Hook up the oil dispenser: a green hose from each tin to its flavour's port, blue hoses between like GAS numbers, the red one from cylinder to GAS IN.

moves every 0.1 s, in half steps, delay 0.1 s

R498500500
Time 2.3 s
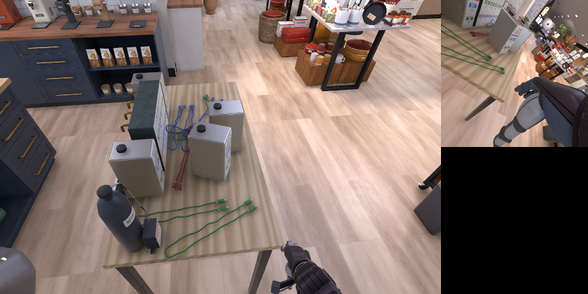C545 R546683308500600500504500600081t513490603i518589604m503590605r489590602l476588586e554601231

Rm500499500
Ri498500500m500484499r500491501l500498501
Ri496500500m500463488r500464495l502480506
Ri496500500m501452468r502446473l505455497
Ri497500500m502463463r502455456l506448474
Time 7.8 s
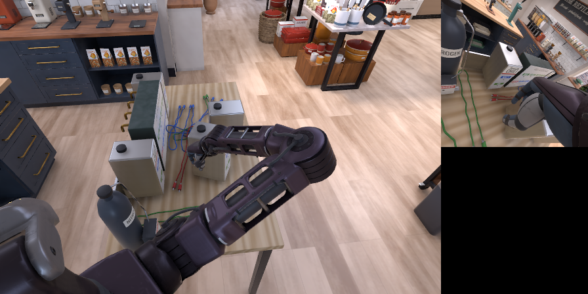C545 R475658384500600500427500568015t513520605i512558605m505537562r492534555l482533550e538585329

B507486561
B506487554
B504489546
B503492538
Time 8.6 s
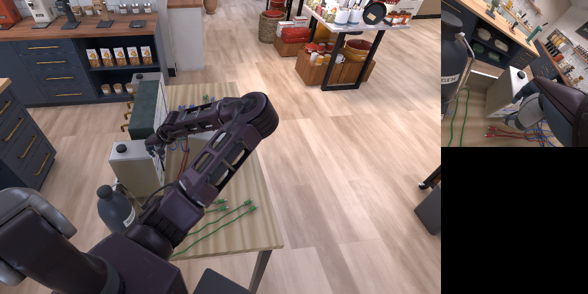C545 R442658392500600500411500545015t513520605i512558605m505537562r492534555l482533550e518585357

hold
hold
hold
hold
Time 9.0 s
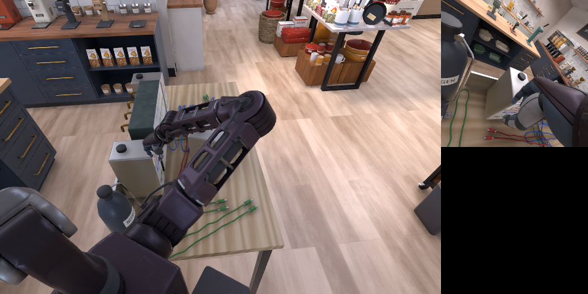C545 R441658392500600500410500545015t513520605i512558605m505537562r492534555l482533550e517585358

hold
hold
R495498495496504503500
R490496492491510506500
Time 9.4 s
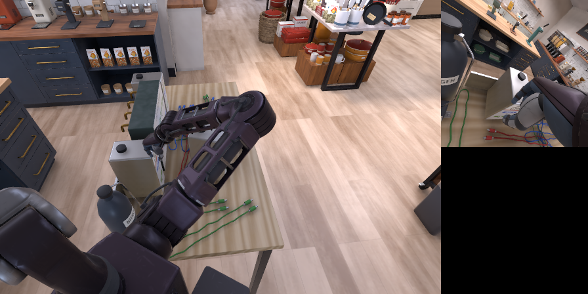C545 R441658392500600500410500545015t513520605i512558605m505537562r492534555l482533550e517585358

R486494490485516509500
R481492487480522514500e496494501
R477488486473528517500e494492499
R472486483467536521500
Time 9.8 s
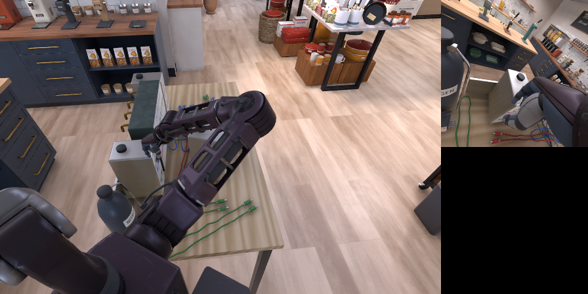C545 R439657390493599491416499554015t513520605i512558605m505537562r492534555l482533550e517585358

R468482484462542524500
R466478484456548527500
R463474487449552530500
R462470491443558533500
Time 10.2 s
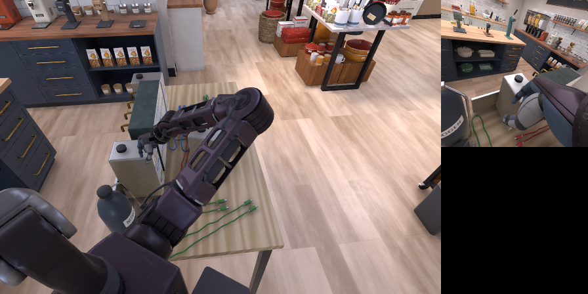C545 R432653387471591470434504575015t513520605i512558605m505537562r492534555l482533550e515583358

R461466497439562534500
R462462503432568537500
R463460509426572539500
R467460517424576539500
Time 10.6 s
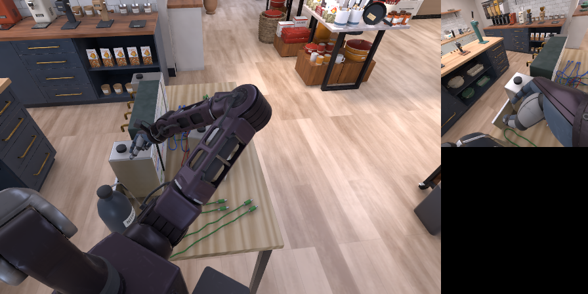C545 R424645386435563457468529590015t513520605i512558605m505537562r492534555l482533550e513581358

R470460526418580542500
R476462533415582545500
R483468540411584548500
R495476546409586548500e484486503
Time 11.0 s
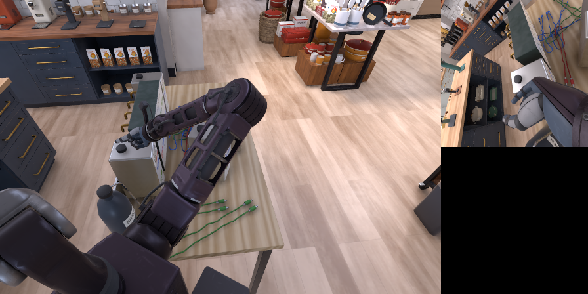C545 R417635392404518480499572569015t513520605i512558605m505537562r492534555l482533550e510577357

R503482548410586550500e482484501
R511488549409588554500e482484501
R519498547409590556500e482488501
R527506546409592558500e482488503
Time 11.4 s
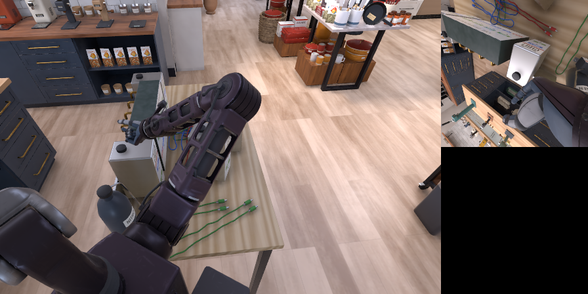C545 R418630404409488539492599512015t513520605i512558605m505537562r492534555l482533550e506574358

R535514542410596562500e482490503
R541520535415596565500e482490503
R543526524421596566500e484492503
R546530516425596565500e484494503
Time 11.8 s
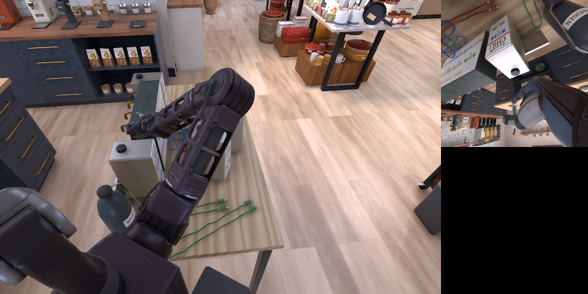C545 R427633415458501591445579474015t513520605i512558605m505537562r492534555l482533550e503571358

R547534509429598567500e486494503
R545534502435596565500e489496504
R544534494441598566500e489496504
R539532489449596563500e489496504
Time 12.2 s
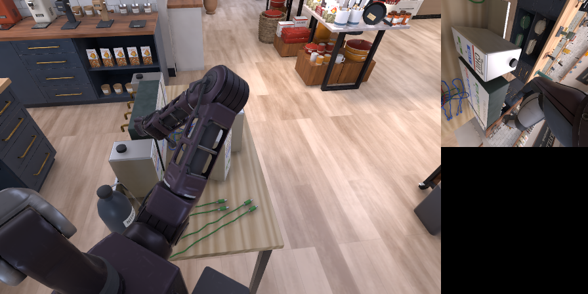C545 R438641417513542590406533498015t513520605i512558605m505537562r492534555l482533550e500570359

R536530485454594560500e489498504
R531526482461590552500e491498504
R528526478466586547500e493498503
R526522477472580544500e492498502
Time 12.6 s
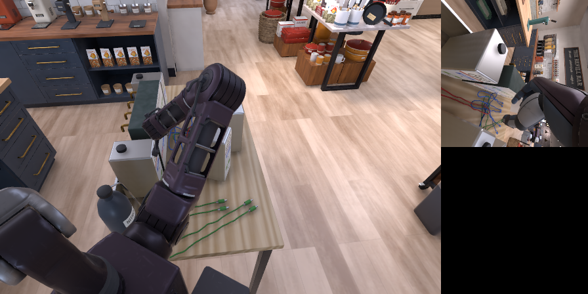C545 R447649414536578552416502555015t513520605i512558605m505537562r492534555l482533550e498569359

R523518479479574539500e493498503
R521516480482570532500e493498503
R517514481485562527500e493500503
R513512483488554523500e494500503
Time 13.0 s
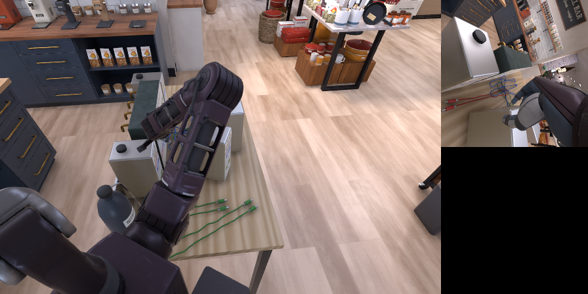C545 R452654409530594519457496590015t513520605i512558605m505537562r492534555l482533550e497569360

R511508484491546518500e494500503
R510506486494536513500e496500503
R506504489496528509500e498500500
R503502493497518505500e498502502
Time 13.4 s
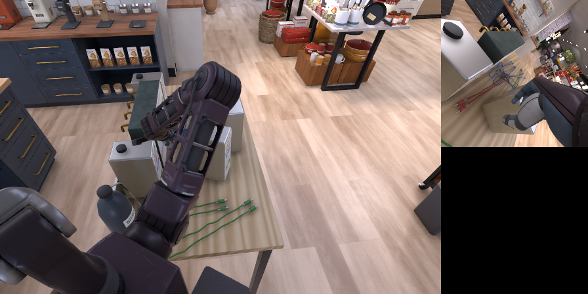C545 R454656405520598504489499599015t513520605i512558605m505537562r492534555l482533550e496569360

R501500496498510502500
hold
hold
R498500498
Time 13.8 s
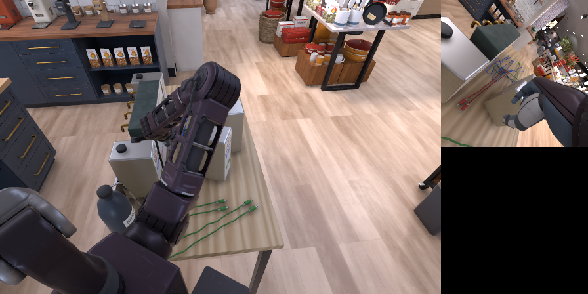C545 R455656404518598500498500600015t513520605i512558605m505537562r492534555l482533550e496569360

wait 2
B498500501
B494499504
B489498507
B484496510
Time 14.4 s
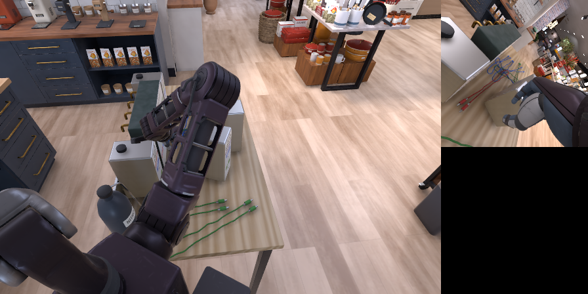C545 R455657404518598501497500600015t513520605i512558605m505537562r492534555l482533550e496569360

B479495513
B473495517
B469494520
B465493522
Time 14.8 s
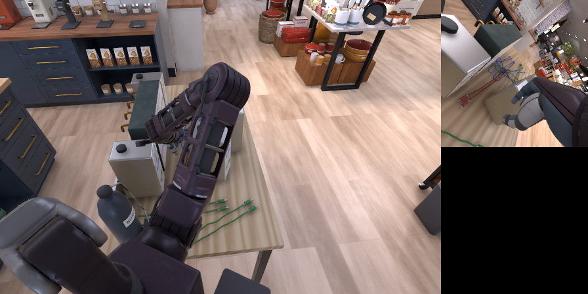C545 R459657401518598501493500600015t513520605i512558605m505537562r492534555l482533550e501569359

B460491525
B457490528
B453489531
B449489533
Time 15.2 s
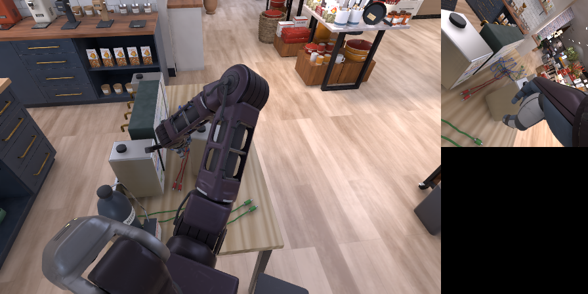C545 R466656396518598503485500599015t513520605i512558605m505537562r492534555l482533550e511569358

B445488535
B443487536
B440487538
B437486540
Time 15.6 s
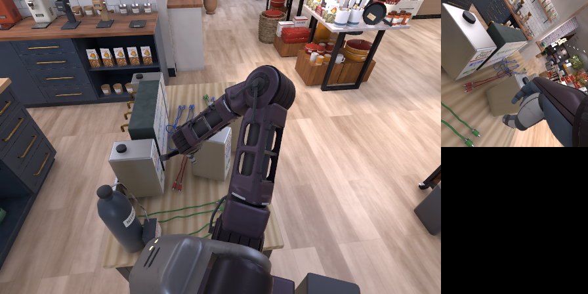C545 R476656390517598505475500597015t513520605i512558605m505537562r492534555l482533550e524569357

B434485542
B434484542
B432484543
B432484544
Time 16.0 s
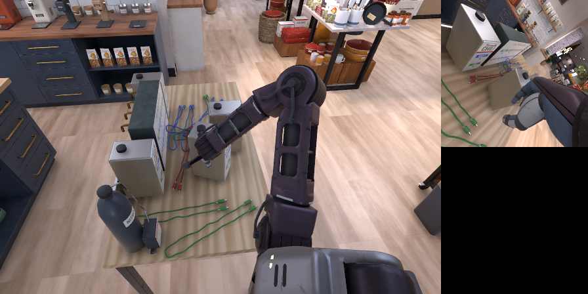C545 R489656384516598507463500593015t513520605i512558605m505537562r492534555l482533550e541569357

B430484545
B429484545
B431484544
B431484545
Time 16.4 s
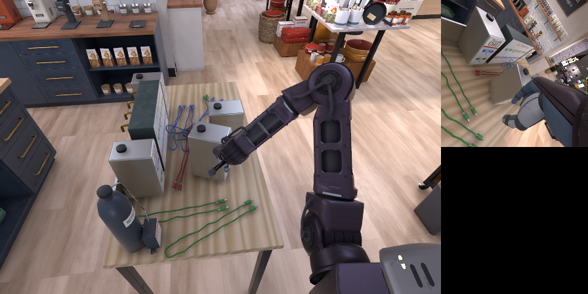C545 R503656380515598509451500587015t513520605i512558605m505537562r492534555l482533550e558569360

B431484544
B432484543
B434484542
B436485541
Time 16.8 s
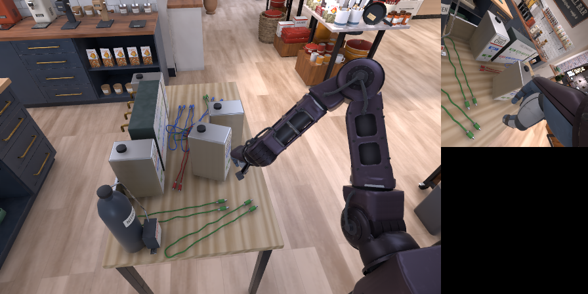C545 R518656378514598511440500580015t513520605i512558605m505537562r492534555l482533550e575569365

B438486540
B441487538
B444488536
B447488533
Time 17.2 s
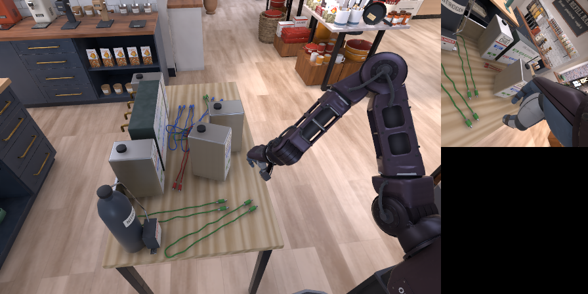C545 R531656377513598512431500572015t513520605i512558605m505537562r492534555l482533550e589569372

B451489531
B454490529
B458491527
B463492524
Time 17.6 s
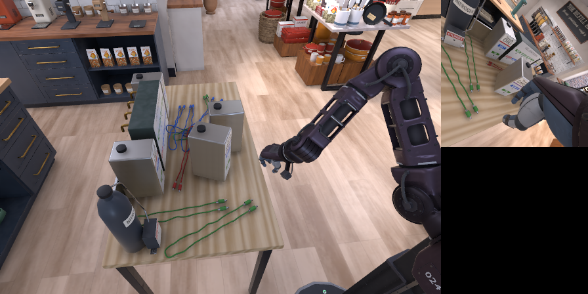C545 R541656379511598513425500566015t513520605i512558605m505537562r492534555l482533550e600569378

B468493521
B472494518
B476495515
B481496512
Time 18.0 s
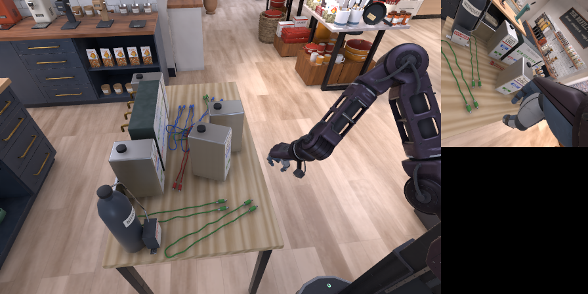C545 R547656379511598514421500561015t513520605i512558605m505537562r492534555l482533550e606569383

B486498509
B491499506
hold
B499498501
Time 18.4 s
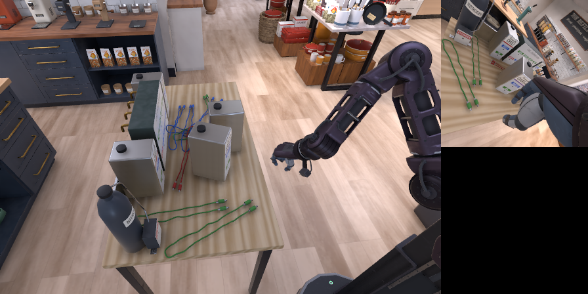C545 R550656380510598514419500559015t513520605i512558605m505537562r492534555l482533550e610569385

B499496500
B497493501
B496489502
B495486502
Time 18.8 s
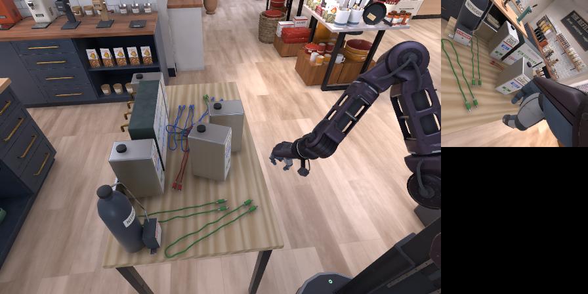C545 R549656381510598515419500559015t513520605i512558605m505537562r492534555l482533550e609569387

B494483502
B494480503
B493477504
B491474504
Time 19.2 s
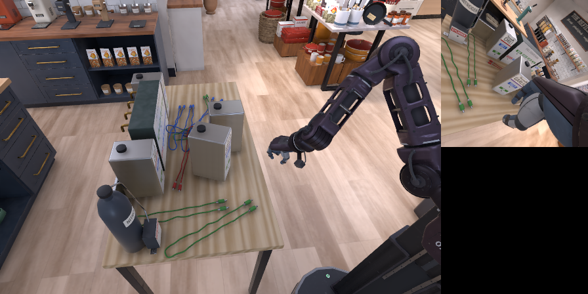C545 R548656389510598514419500558015t513520605i512558605m505537562r492534555l482533550e608569394

B490471504
B490468505
B489465505
B488463506
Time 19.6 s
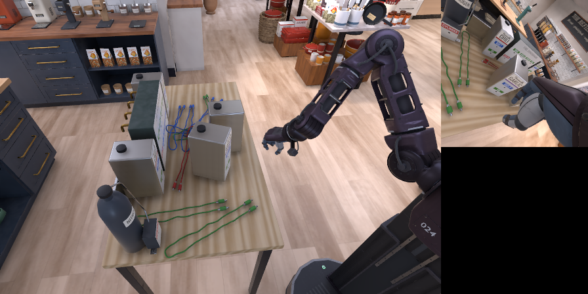C545 R545656400510598515418500557015t513520605i512558605m505537562r492534555l482533550e605569406

B487461506
B486458507
B485456507
B484453507
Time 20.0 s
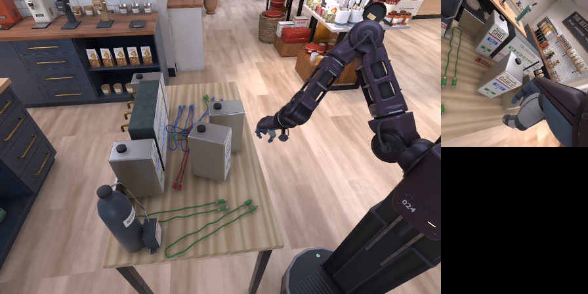C545 R540656416510598515417500556015t513520605i512558605m505537562r492534555l482533550e600569422

B484451507
B484449508
B483447508
B482445508
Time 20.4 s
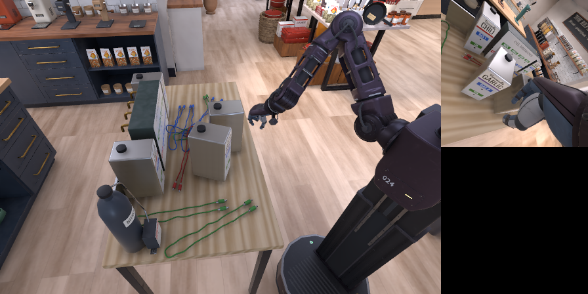C545 R535656436509598515416500554015t513520605i512558605m505537562r492534555l482533550e595569443

B481444509
B481443509
B481441509
B481440509
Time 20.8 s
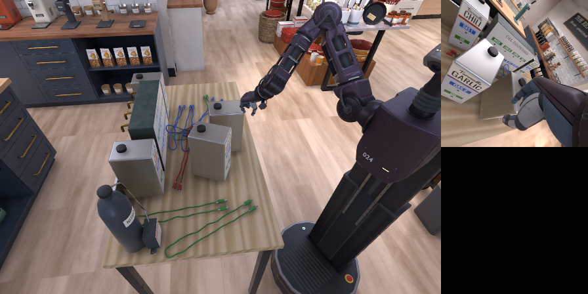C545 R528656458509598515414500552015t513520605i512558605m505537562r492534555l482533550e588569466

B480440509
B480438509
B480437510
B480438510
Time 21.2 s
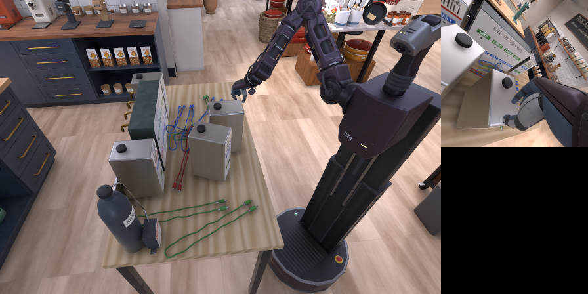C545 R519656481509598515413500549015t513520605i512558605m505537562r492534555l482533550e579569491

B479437510
B479437509
B479436510
B479436510
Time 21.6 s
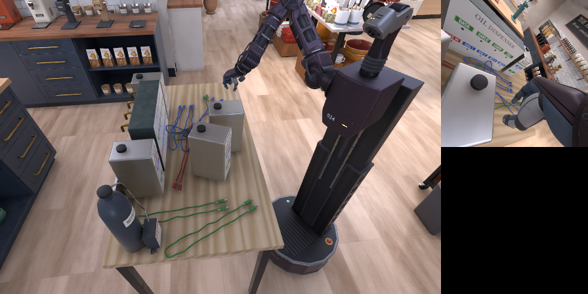C545 R510656505508598516412500547015t513520605i512558605m505537562r492534555l482533550e570569517

B480437510
B480438509
B480438509
B480439509
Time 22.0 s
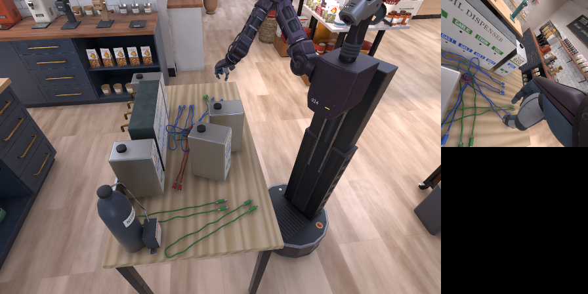C545 R500656529508598516410500544015t513520605i512558605m505537562r492534555l482533550e559569542

B480441509
B481441509
B481442509
B482443509
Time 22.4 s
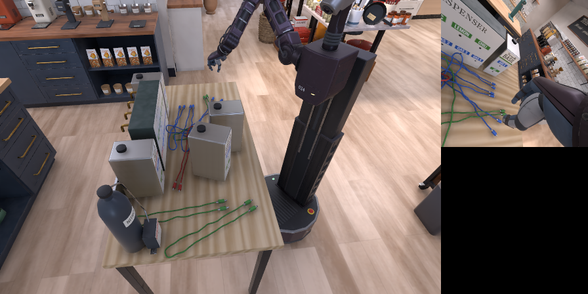C545 R490656551507598516409500542015t513520605i512558605m505537562r492534555l482533550e549569566

B482445509
B483447508
B483449508
B484451507
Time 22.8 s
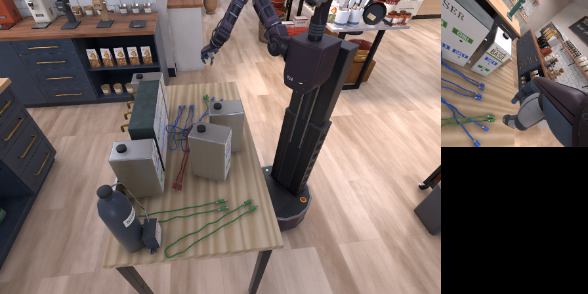C545 R480656571507598516408500539015t513520605i512558605m505537562r492534555l482533550e539569587

B484453507
B485455507
B486457507
B487460506
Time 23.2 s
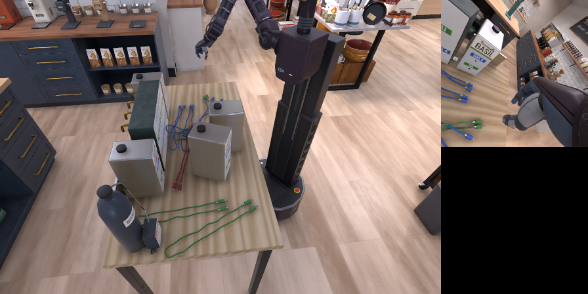C545 R472656588506598516407500537015t513520605i512558605m505537562r492534555l482533550e529569606

B488463506
B489466505
B489468505
B490471505
